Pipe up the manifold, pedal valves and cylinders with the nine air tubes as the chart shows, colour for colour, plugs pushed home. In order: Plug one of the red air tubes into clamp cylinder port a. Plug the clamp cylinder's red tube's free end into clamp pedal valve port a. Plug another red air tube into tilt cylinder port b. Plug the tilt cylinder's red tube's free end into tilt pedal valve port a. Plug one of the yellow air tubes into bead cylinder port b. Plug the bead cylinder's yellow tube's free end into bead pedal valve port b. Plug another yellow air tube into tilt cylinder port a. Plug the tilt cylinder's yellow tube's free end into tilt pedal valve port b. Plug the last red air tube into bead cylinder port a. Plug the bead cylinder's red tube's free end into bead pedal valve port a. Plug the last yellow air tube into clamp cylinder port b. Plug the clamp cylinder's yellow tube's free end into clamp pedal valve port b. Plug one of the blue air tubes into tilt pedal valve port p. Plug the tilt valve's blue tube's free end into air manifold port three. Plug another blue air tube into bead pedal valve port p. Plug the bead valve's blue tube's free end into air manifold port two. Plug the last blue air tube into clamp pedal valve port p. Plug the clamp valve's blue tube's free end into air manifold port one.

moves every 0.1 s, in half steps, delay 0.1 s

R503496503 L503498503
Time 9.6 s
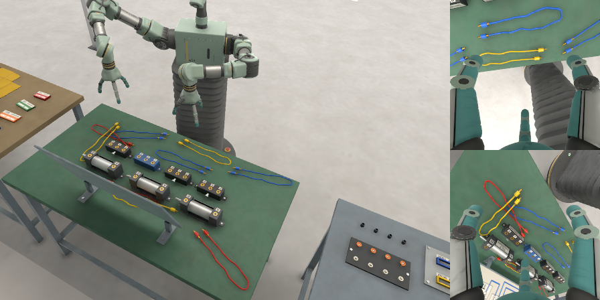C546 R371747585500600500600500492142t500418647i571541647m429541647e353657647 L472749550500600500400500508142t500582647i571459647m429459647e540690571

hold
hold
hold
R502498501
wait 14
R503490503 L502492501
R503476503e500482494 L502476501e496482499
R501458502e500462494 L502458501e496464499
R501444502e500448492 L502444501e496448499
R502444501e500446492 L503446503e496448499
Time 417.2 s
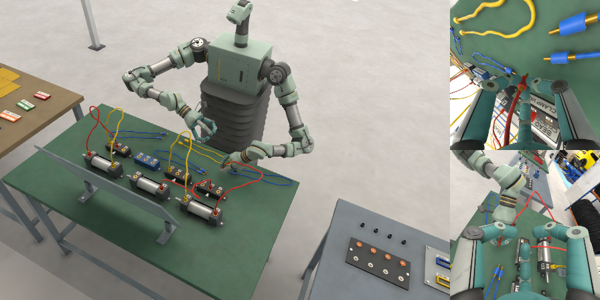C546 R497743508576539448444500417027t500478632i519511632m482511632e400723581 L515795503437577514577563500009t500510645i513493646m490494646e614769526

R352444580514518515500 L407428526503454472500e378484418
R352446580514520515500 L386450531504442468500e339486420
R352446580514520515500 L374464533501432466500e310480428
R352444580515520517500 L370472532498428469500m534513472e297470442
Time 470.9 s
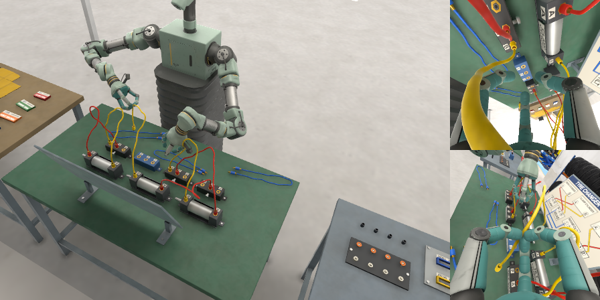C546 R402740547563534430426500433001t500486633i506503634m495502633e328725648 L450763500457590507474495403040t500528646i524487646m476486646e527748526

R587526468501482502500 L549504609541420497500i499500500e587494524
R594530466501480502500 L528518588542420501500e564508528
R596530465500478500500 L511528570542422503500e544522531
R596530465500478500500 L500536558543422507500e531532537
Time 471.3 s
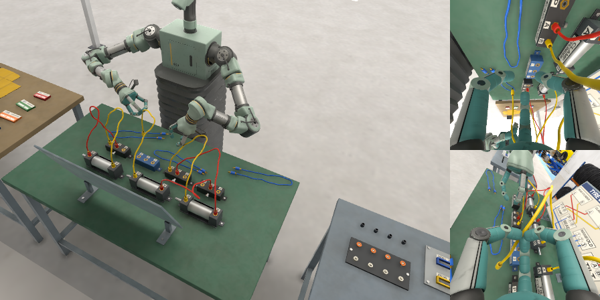C546 R416745542570534438434500425002t500486633i506503634m495502633e331731636 L459764519455589507522518404040t500528646i525486647m476486646e543746530

R597530467500478500500 L494540552543424507500e524540541
R591532469500480500500 L490542546544424509500e521546544
R584532473498482501500 L489542544546426508500e517548547
R563532480498486501500 L489544544546426508500e516548550
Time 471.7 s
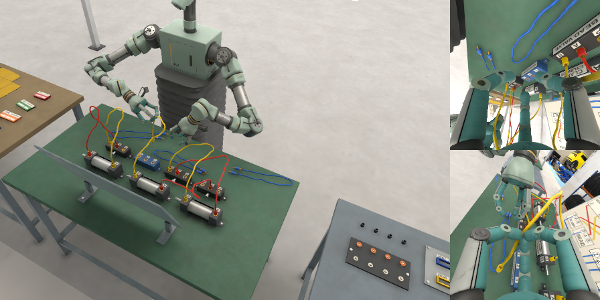C546 R431750537577534446443500418001t500486633i506503634m495502633e338736622 L458770527449586507557540428040t500528646i524486647m476486646e548752536

R544530488498490501500 L489542544548428508500e514548552
R526530495500494500500 L488540541546432508500
R514532498 L490536538541440507500
R508532500500498500500 L492528531535452507500
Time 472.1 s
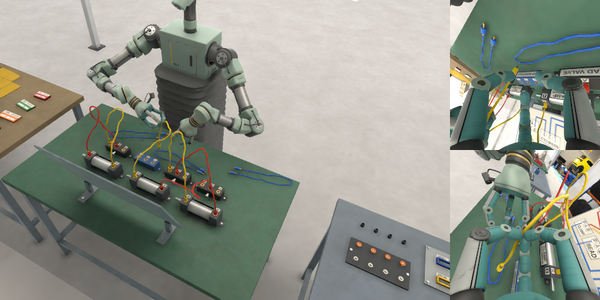C546 R438755534580534450447500415002t500486633i506503634m495502633e343740615 L456776533443582507574555462040t500528646i524486647m476486646e551759544

R504534501 L494520524526464505500
R502534501 L495512514516478504500
R501534502
R501524502 L499500504
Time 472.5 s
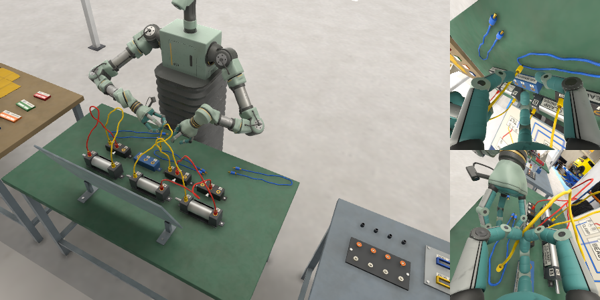C546 R439761534580534451448500415002t500486633i506503634m495502633e344743615 L455781537439579507578562490040t500528646i524486647m476486646e552763550

hold
hold
hold
hold
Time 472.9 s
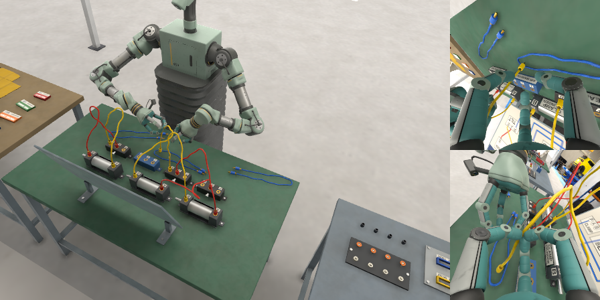C546 R439764534580534451448500415002t500486633i506503634m495502633e345744616 L455781537438578507578562491040t500528646i524486647m476486646e552764551

hold
L501498502
R499496504
R497496505 L498500501
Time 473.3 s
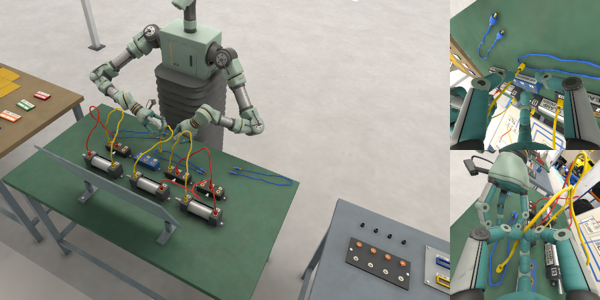C546 R439764534580534451448500415002t500486633i506503634m495502633e345744616 L455781537438578507578562491040t500528646i524486647m476486646e552764551

hold
hold
hold
hold
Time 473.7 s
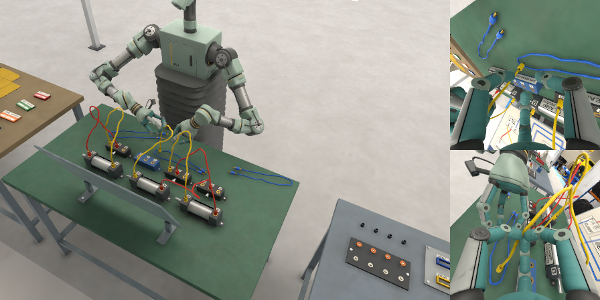C546 R438764534580534451448500415002t500486633i506503634m495502633e345744616 L454781537438578507578562491040t500528646i524486647m476486646e552764551

hold
hold
hold
hold
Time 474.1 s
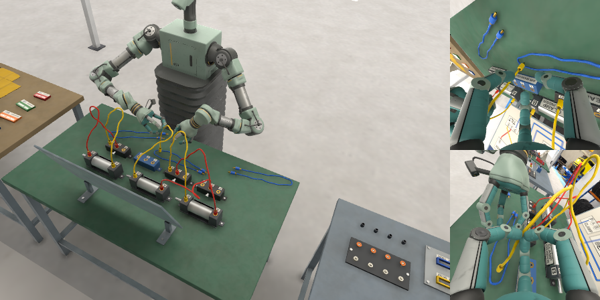C546 R438764534580534451448500415002t500486633i506503634m495502633e345744616 L454781537438578507578562491040t500528646i524486647m476486646e552764551

hold
hold
L480516501503500503500
L460534499504500507500e459542526
L437554499506500513500
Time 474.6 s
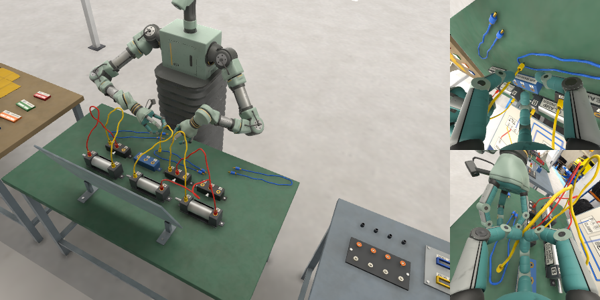C546 R438764534580534451448500415002t500486633i506503634m495502633e345744616 L454781537438578507578562491040t500528646i524486647m476486646e552764551

L425566498504498515500
L423570500503498512500
L429568505502498508500
L440558506
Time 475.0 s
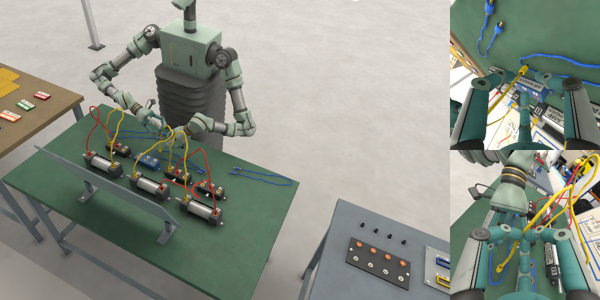C546 R438764534580534451448500415002t500486633i506503634m495502633e345744616 L443791536433574509573568493040t500528646i524486647m476486646e542774558

L452548507
L469532507e462522521
hold
hold
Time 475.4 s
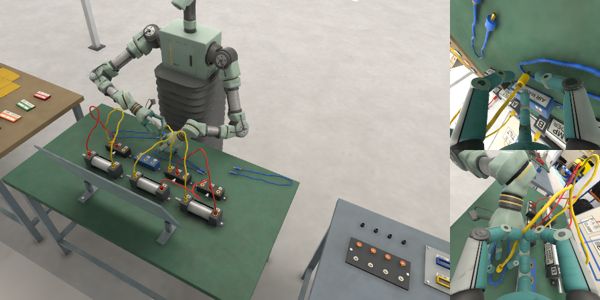C546 R438764534580534451448500415002t500486633i506503634m495502633e345744616 L435800537432572509572569494040t500528646i524486647m476486646e534779562

hold
hold
L498500501t500497500i496503499m503502500
L496502501t500496500i495503499m504502500
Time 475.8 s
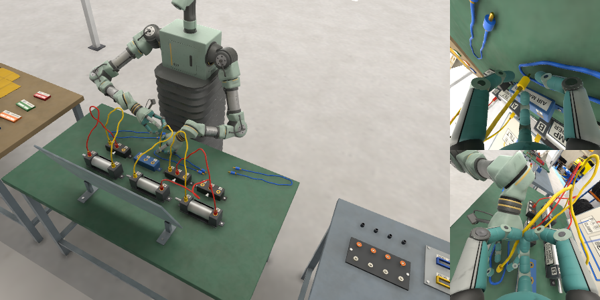C546 R438764534580534451448500415002t500486633i506503634m495502633e345744616 L434801537432572509572569494040t500528646i524486647m476486646e533780563

L495502504t500496500i495503500m504502500
Lt500496500i496502500m504502500
L499500502t500496500i496502500m504502500
Lt500496500i496503500m504502500
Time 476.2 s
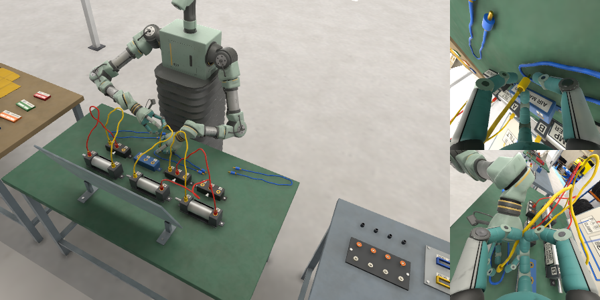C546 R438764534580534451448500415002t500486633i506503634m495502633e345744616 L433801537432572509572569494029t500523646i519489647m480488646e532780564

Lt500496500i496502500m504503500
Lt500496500i496502500m504503500
Lt500496500i496502500m504503500
Lt500496500i496503500m504502500
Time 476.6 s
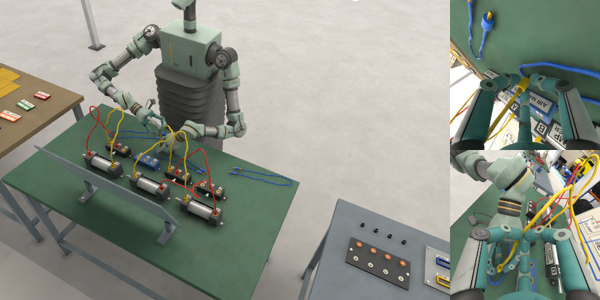C546 R438764534580534451448500415002t500486633i506503634m495502633e345744616 L433801537432572509572569494018t500518646i514492647m485492647e532780564

Lt500496500i499500500m501500500
Lt500496500
Lt500496498i491505496m508505496
Lt500486492i478513486m522513486
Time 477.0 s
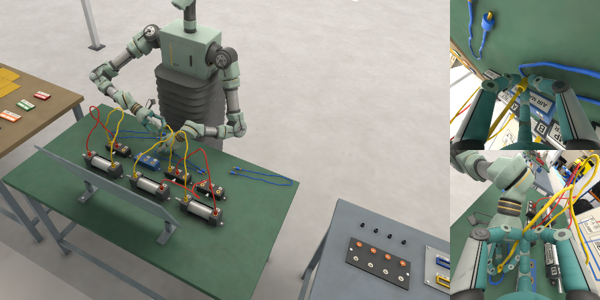C546 R438764534580534451448500415002t500486633i506503634m495502633e345744616 L433801537432572509572569494015t500514647i514492647m485492647e532780564

Lt500478485i468519474m532518475
Lt500475483i467518471m534518472
Lt500476484i467518472m533517473
Lt500477485
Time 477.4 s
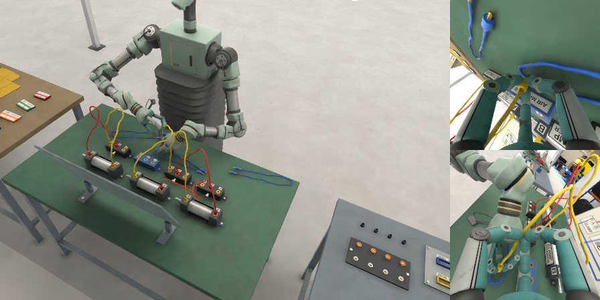C546 R438764534580534451448500415002t500486633i506503634m495502633e345744616 L433801537432573509572569494009t500511645i511494646m487494646e532780564

hold
Li467517473m534516473
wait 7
Rt500504497i496498496m503499496
Rt500500499i503502498m496503499
Rt500497499i508505499m491505499
Ri509505499m491506500
Rt500497500i508504501m494504501 Lt500478486m534515473
Rt500499500i503502500
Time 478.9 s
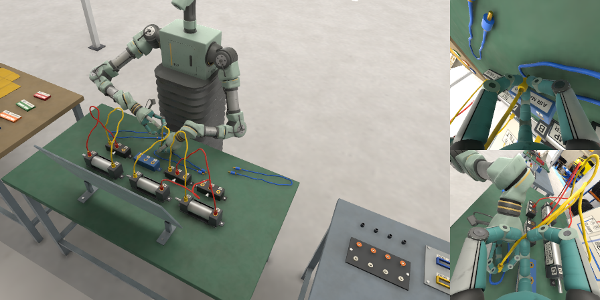C546 R438764534580534451448500415010t500485632i510506632m490506632e345744616 L433801537432572509572569494009t500511645i511494646m487494646e532780564

Ri501500500
hold
hold
R501494502
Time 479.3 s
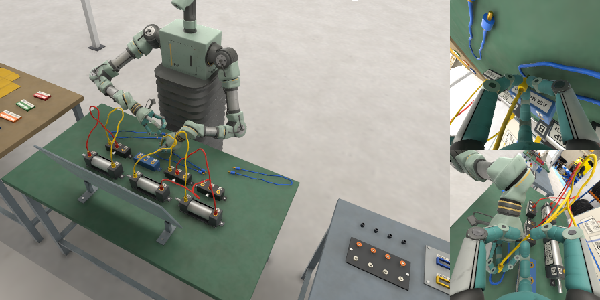C546 R438764534580534451448500415018t500483632i515509632m486508633e345744616 L433801537432572509572569494009t500511645i511494646m487494646e532780564

R499478502
R495458505 Li467516473m535515472
R494438508
R492428508
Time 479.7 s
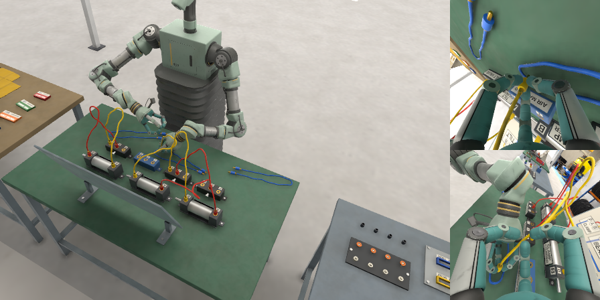C546 R438762534580534451448500415018t500483632i515509632m486508633e344743616 L433801537432572509572569494009t500511645i511494646m488494646e532780564

R494432508
R496444507
R497462505
hold
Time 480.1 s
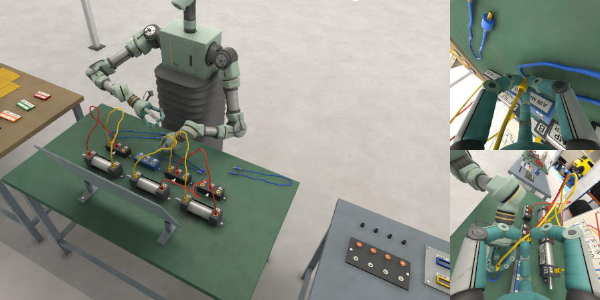C546 R436751535580534451448500415018t500483632i515509632m486508633e341738615 L433801537432572509572569494009t500511645i511494646m488494646e532780564

hold
hold
hold
R503498503t500496500i503502500m496502500
Rt500487501i510506500m489506499
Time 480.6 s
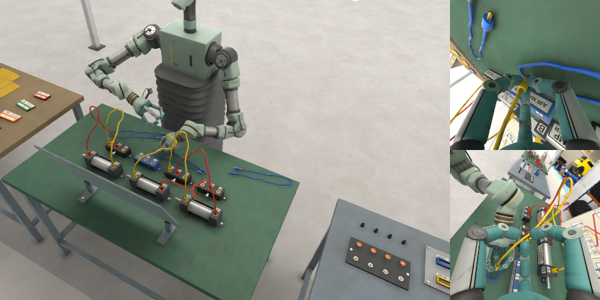C546 R436749535580534451448500415018t500483632i515509632m486508633e341737615 L433801537432572509572569494009t500511645i511494646m488494646e532780564

Rt500483504i517510507m482510506 Lt500479486i466516472m536514471
Rt500481511i518510512m482510512
Rt500474513i521512512m480512512
Rt500475508i522513507m478513507
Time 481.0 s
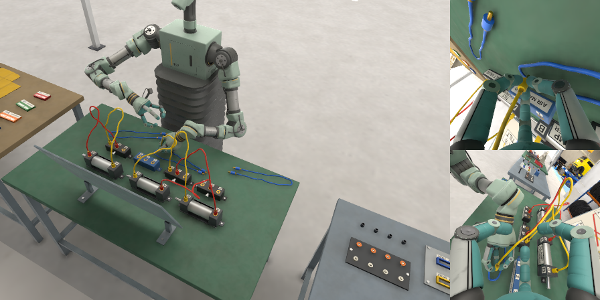C546 R436749535580534451448500415046t500469635i527515636m473515636e341737615 L433801537432572509572569494009t500511644i511494646m488494646e532780564

Rt500474503i526515503m474515503
Rt500473500i526515501m474515501
Rt500478500i520512500m480512500
Rt500487500
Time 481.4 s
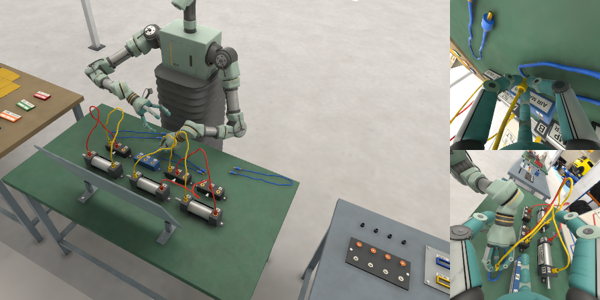C546 R436749535580534451448500415121t500432647i560534647m440534647e341737615 L433801537432572509572569494009t500511644i511494646m488493646e532780564

Rt500495500
Rt500497500 Lt500480488i466515473
R499496504
R483490513t500499500
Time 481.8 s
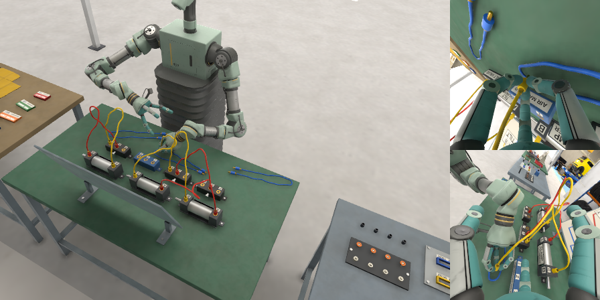C546 R436749535580534451448500415142t500418647i571541646m429541646e341737615 L433801537432572509572569494009t500511644i511494646m488493646e532780564

R465482524t500501500
R446474536t500501500
R436468545
R439470542
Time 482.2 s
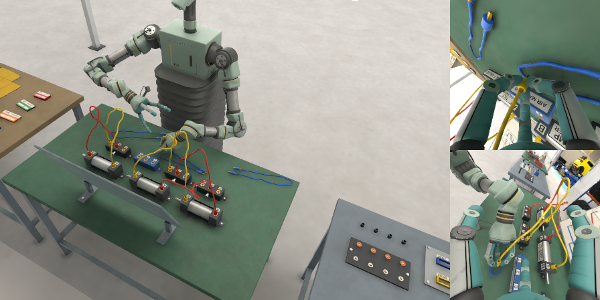C546 R432747538580534451448500415142t500418647i571541647m429541646e338735619 L433801537432572509572569494009t500511644i511494646m488493646e532780564

R449474535
R469482523
hold
hold
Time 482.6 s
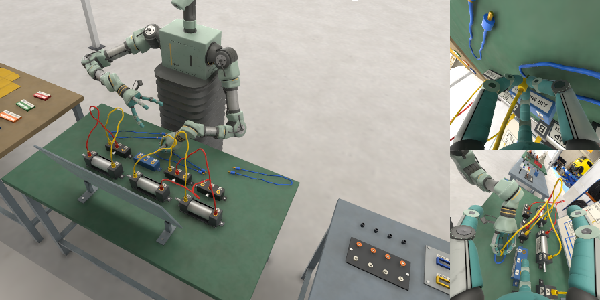C546 R422743544580534451448500415142t500418647i571541647m429541646e333731628 L433801537432572509572569494009t500511644i511494646m488493646e532780564

hold
R502498501 L502496501
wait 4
R504498501
hold
hold
R502498501 Lt500481488i466515472m536514471
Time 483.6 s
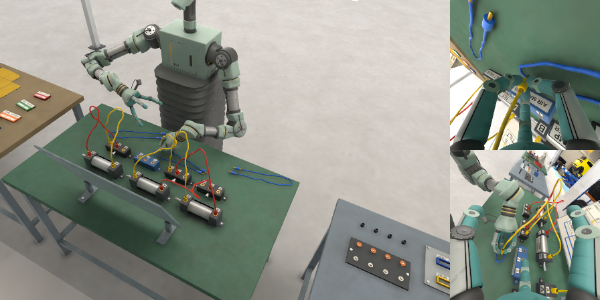C546 R422743544580534451448500415142t500418647i571541647m429541646e333731629 L433801537432572509572569494009t500511644i511494646m488493646e532780564

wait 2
R485482513t500504500i496498500m504497500 L502470501
R463466525503504503500t500512500i490494500m511493500 L510442497502498499500
R436446540509512510500t500512500i490494500 L534416487502490493500
R420436549515520517500t500510500i491494500m510494500 L563408474505478488500e540446433
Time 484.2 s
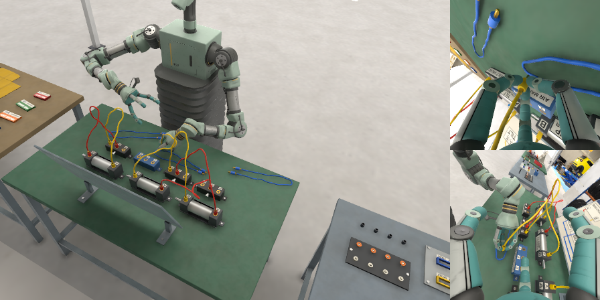C546 R419741546579535451447500415131t500426647i564537647m437536647e332730631 L434797537432573509572569495009t500511644i511494646m488493646e532779562

R408428557521528523500t500506500i491494500m510494500 L600424456507466479500e570438439
R402426558526536528500t500505500i490494500m510494500 L627446442510454476500e591434454
R407428555526538528500t500505500i490495500m510494500 L644468435510448475500t500482489i465515472e605430469
R418436548524536527500t500507500i490495500m510494500 L651478431510444475500e609428482
